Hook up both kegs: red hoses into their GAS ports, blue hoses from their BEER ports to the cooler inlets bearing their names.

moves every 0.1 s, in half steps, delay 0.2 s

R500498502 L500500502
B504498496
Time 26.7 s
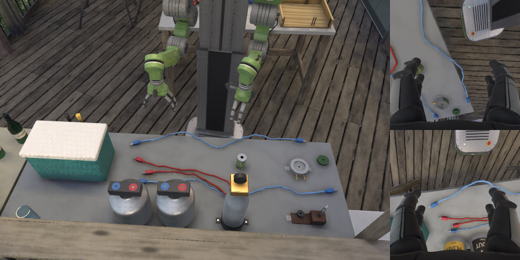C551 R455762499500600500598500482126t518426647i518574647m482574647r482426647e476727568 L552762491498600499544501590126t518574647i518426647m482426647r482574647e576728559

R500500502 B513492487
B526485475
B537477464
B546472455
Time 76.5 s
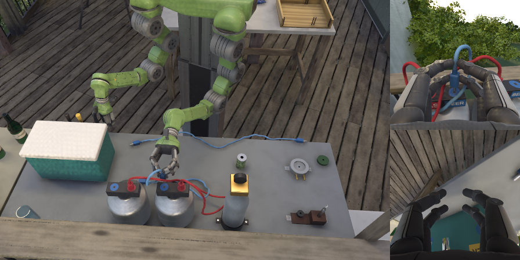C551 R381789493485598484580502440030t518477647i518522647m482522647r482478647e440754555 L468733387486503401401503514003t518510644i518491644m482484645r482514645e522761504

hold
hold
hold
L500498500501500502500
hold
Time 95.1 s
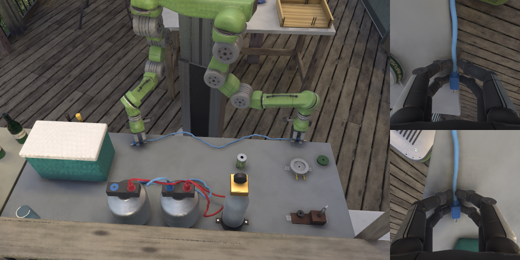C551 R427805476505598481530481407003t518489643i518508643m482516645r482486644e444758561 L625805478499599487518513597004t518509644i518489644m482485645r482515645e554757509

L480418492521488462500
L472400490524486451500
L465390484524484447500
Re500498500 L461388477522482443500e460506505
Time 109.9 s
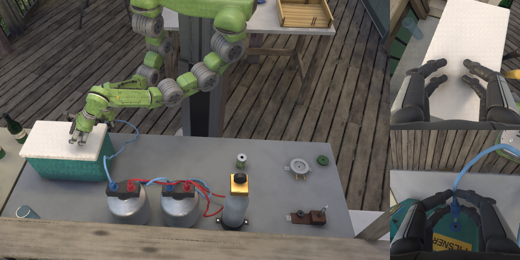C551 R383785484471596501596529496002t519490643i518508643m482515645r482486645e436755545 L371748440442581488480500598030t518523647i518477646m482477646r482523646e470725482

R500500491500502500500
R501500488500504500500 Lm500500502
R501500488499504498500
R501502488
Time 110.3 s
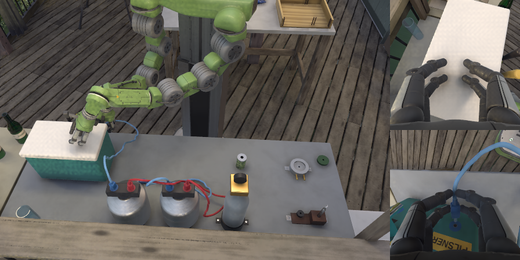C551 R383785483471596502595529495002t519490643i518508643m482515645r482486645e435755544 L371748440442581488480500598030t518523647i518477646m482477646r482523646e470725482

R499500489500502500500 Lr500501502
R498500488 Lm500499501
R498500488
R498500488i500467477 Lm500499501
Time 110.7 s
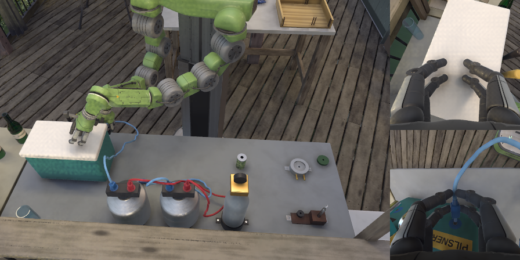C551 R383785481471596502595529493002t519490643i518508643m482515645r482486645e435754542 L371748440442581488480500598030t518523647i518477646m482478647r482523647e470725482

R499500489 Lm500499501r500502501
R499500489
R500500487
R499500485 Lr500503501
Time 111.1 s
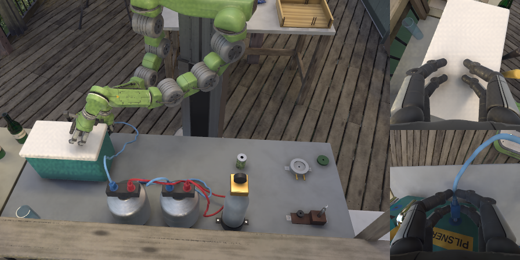C551 R383785478471596502595529493002t519490643i518508643m482515645r482486645e434754540 L371748440442581488480500598030t518523647i518477646m482477647r482522647e470725482

R498502483
R498502483
R500500482
R499500480 Lr500504502
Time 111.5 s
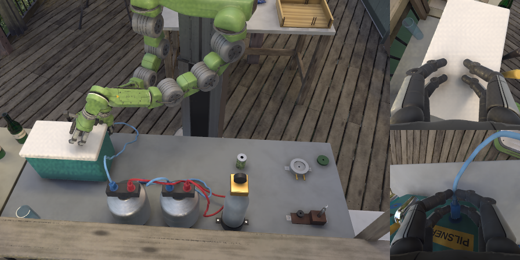C551 R383785476471596503595529493002t519490643i518508643m482515645r482486645e433754538 L371748440442581488480500598030t518523647i518477646m482477646r482522646e470725482

R500500478
R500500473 Lm500501501
R499500471 Lr500506502
R499500471 Lm500503501
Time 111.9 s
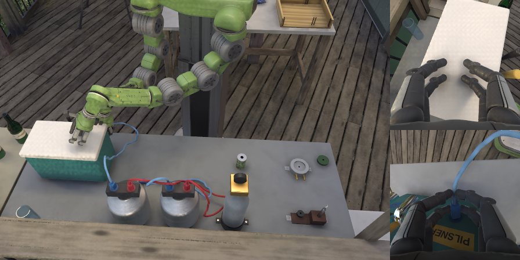C551 R382785476471596503595529493002t519490643i518508643m482515645r482486645e433753537 L371748441442580487480501598030t518523647i518477646m482475647r482521646e470725482

R500500473 Lr500507502
R499502471 Lm500504500r500507502
R498502470 Lm500506499r500507501
R497500468 Lm500507499
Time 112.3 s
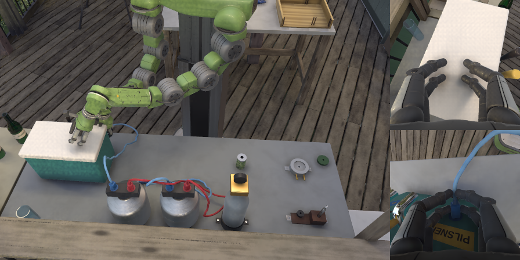C551 R382785473471596503595529493002t519490643i518508643m482515645r482486645e432753535 L371748441442580487480501598030t518523647i518477646m482473648r482522647e470725482

R498500465 Lm500507499
R498502465 Lm500507499r500508502
R498502465 Lm500507499
R498502465
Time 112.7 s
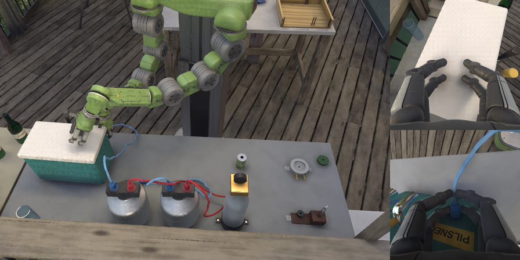C551 R382785471471596503595529493002t519490643i518508643m482515645r482486645e431752533 L371748441442580487480501598030t518523647i518477646m482475647r482522646e470725482

Lm500505500
R500500478 Lr500509503
R499500485 Lm500503500
Lm500502500r500510503
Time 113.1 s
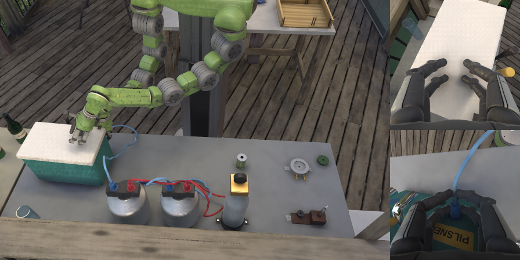C551 R382785469471596503595529493002t519490643i518508643m482515645r482486645e431752532 L371748441442580488480501598030t518523647i518477646m482479646r482521646e470725482

R499502489r500540474
Lm500500501r500510503
hold
Lr500511503
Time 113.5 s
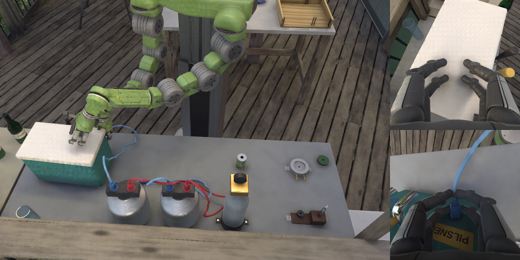C551 R382785469471596503595529493002t519490643i518508643m482515645r482486645e431752532 L371748440442580488480500598030t518523647i518477646m482480646r482521646e470725482

R500500500 Lm500499501
R501500506 L504532503r500512503
R500502509m500459474 Lm500498501
hold
Lm500496502
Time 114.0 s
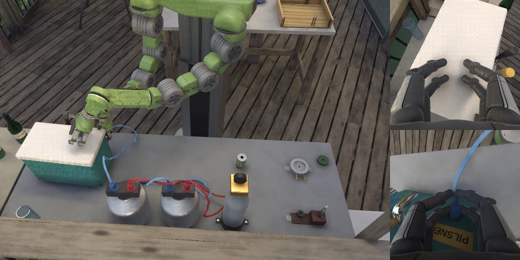C551 R382785469471596502595529493002t519490643i518508643m482515645r482485645e431752533 L371748440442580488480500598030t518523647i518477646m482480646r482523646e470725482

Lm500495502
R501500502500500500500 Lm500494502r500511504
hold
Lm500493502
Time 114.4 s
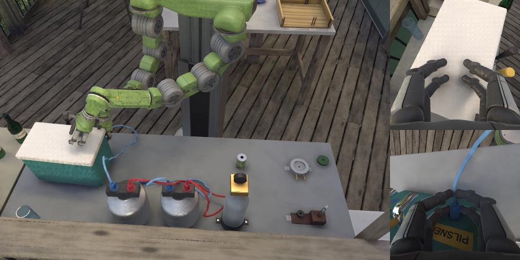C551 R382785469471596502595529493002t519490643i518508643m482515645r482485645e431752533 L371748440442580488480499598030t518523647i518477646m482480646r482523646e470725482

Lm500493502
R500500500 Lm500493502
Lm500492502r500513503
hold
Lm500491503
Lr500514504
R500500500500500500500t500521489i500470481m500463478r500537478 Lm500490503
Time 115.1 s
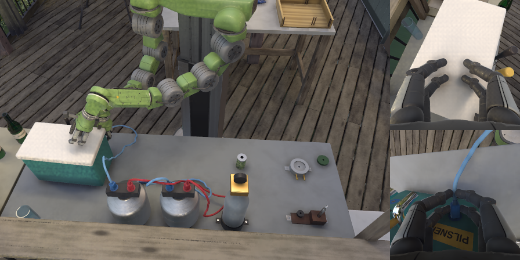C551 R382785469471596502595529492002t519490644i518508643m482515645r482485645e431752533 L371748440442580489480499598030t518523647i518477646m482479646r482522646e470725482

Rt500508496i500486493m500479491r500521490
Rt500493502i500507502m500499500r500500499 Lm500489503r500515503
Rt500487503i500515503m500508502r500492501
Rt500486503i500518503m500509501r500491501 Lm500489503
Rt500491501m500509501r500492501 Lm500488503
Rt500498501i500505501m500504501r500496501 Lr500515503
Rt500501500m500501500r500500501 Lm500487503
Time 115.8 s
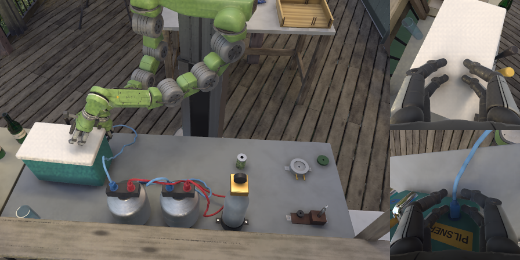C551 R382785469471596502595529492028t519477646i518521646m482521646r482478646e431752533 L371748440442580488480499598030t518523647i518477646m482479646r482522646e470725482

R501498502i500498500m500499500r500501500 L503530501
R504494507 L504526500m500487503
R509484513499502498500 L505510497500500500500m500487503r500515503
R517470520496506497500 L508488494500502504500
R531458520491518496500 L514458488500504509500r500510502
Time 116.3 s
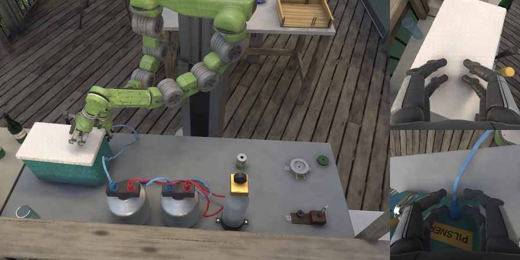C551 R382785470471596502595529492031t519477647i518523647m482524647r482477647e432752534 L371748440442581489480499598030t518523647i518477646m482477646r482524647e470725482

R550450514480534492500 L525422483498504513500m500499500r500498500
R575456497474548489500 L539406475497506515500m500508498r500489498
R596470477469560484500e524464524 L553404468498508517500m500510498r500487497e512492485
R608488455468568481500 L563410456499508516500
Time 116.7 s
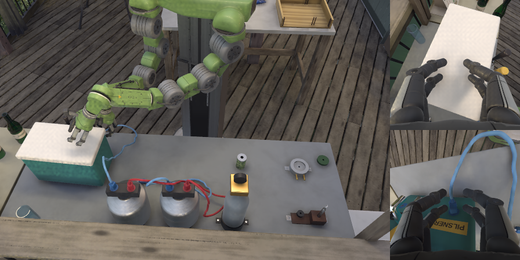C551 R388777473474597498594525477030t519477647i518523647m482523647r482477647e434748539 L373740438438577490482499598030t518523647i518477646m482466649r482536650e472724480

R614502437467570476500 L572422447499508516500m500505499
R614516425468568474500e515502485 L576438443499510516500
R610522416472564472500e513508473 L577448444498510514500r500499500
R602530411476560472500 L572460452498508513500
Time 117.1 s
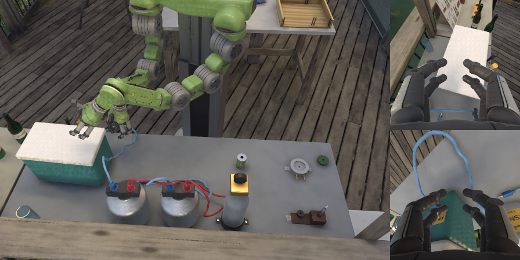C551 R410773464483597485574503433030t519477647i518523646m482523647r482477647e439742542 L385721429428569492488499599030t518523647i518477646m482476647r482524647e479722473

R591534406479556473500 L558472461498504510500
R575544405482550473500 L543486473499504507500
R555552406484544474500 L524492485
R537554415486536478500 L511498494
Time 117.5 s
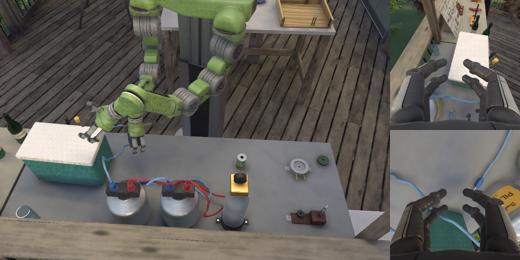C551 R431779445492596474536479409030t519477647i518523646m482523647r482477647e442743534 L399712418421562495494499600030t518523647i518477646m482477647r482523647e488723466

R520548431489528483500 L502500499500500500500
R511538452492520488500
R504522473494510492500
R502510490
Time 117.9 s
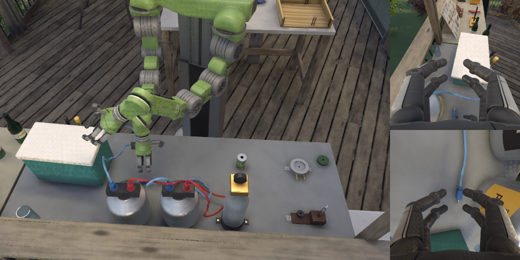C551 R440790427499595468505468405030t519477647i518523646m482523647r482477647e443744523 L403711416420560496495499600030t518523647i518477646m482477647r482523647e490723464

R501502497497500499500
hold
hold
hold
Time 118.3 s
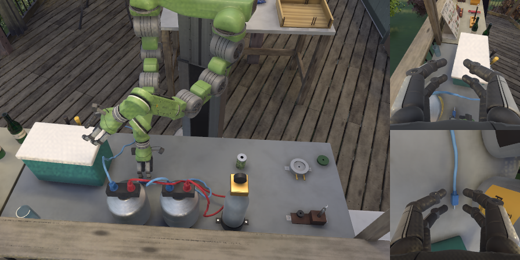C551 R441793423500594466500466406030t519477647i518523646m482523647r482477647e443745521 L403711416420560496495499600030t518523647i518477646m482477647r482523647e490723464

R499506498501502502500
R500514496503506501500
R502526490504506500500
R502534487504506500500
R501534488
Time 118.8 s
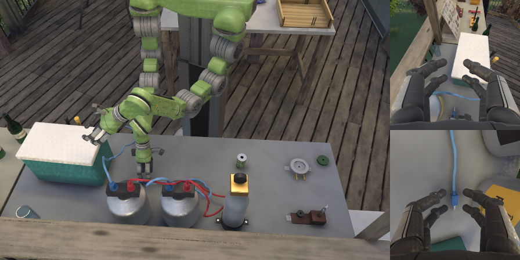C551 R441795422499594467498467406030t519477647i518523646m482523647r482477647e443745520 L403711416420560496495499600030t518523647i518477646m482477647r482523647e490723464

R500530491
R499522494500500500500
R501514497t500503500i500497500m500497500r500503500
R500508500t500505500i500495500m500495500r500505500
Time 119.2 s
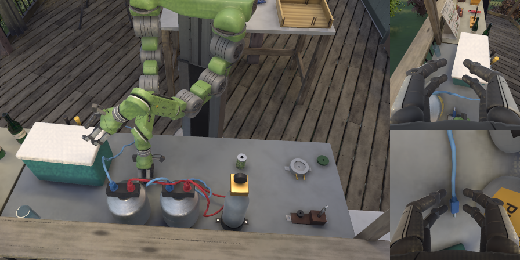C551 R441802419498595469496469405030t519477647i518523646m482523647r482477647e443745517 L403711416420560496495499600030t518523647i518477646m482477647r482523647e490723464

R501508502m500495500
R499510503t500504500i500495500m500495500r500505500
R499510503t500504500i500495500m500495500r500504500
R499510503t500499501i500499500m500499500r500501500
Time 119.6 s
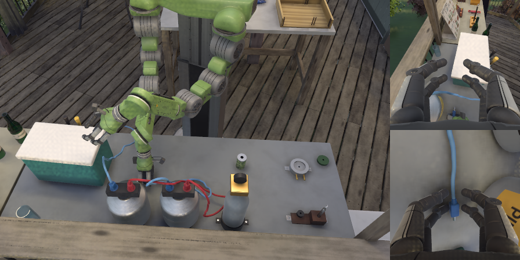C551 R441804419499595469496469405021t519482646i518519647m482520647r482481646e443745516 L403711416420560496495499600030t518523647i518477646m482477647r482523647e490723464

Rt500509496i500484493m500482493r500516494
Rt500519490i500470483m500467482r500531484
Rt500527484i500461474m500457472r500540474
R501504502t500525486m500456472r500540475
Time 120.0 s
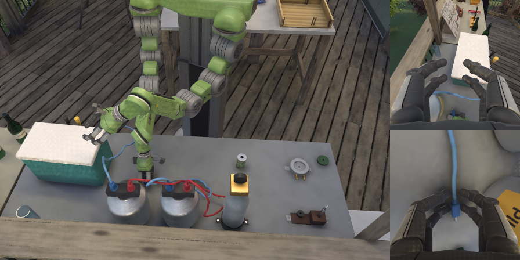C551 R441805419498595469496469405012t519486645i518514646m482518647r482484646e443745516 L403711416420560496495499600030t518523647i518477646m482477647r482523647e490723464

Ri500466477m500457473
hold
Rt500524486
Ri500465476
